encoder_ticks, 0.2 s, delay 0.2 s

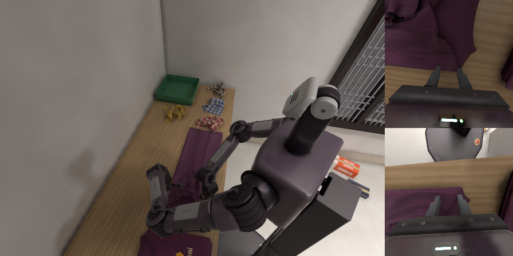R joints 57 -6 -111 77 -66 -28 141, 280 91 46, 0 0 -100, -53 85 0, 41. L joints 48 34 -74 69 -67 -28 146, 483 209 46, 0 0 -100, -53 85 0, 41. Torso joints 880. Base. Camera 24 507 1145, 48 -52 -70, -72 -69 2
2700,1984,788,2929,1296,1725,3651,41,2593,2435,1209,2831,1287,1733,3709,41,880,0,0,2048

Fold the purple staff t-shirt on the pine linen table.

2674,1974,768,2879,1339,1724,3610,41,2578,2410,1197,2777,1331,1739,3669,41,880,0,0,2048
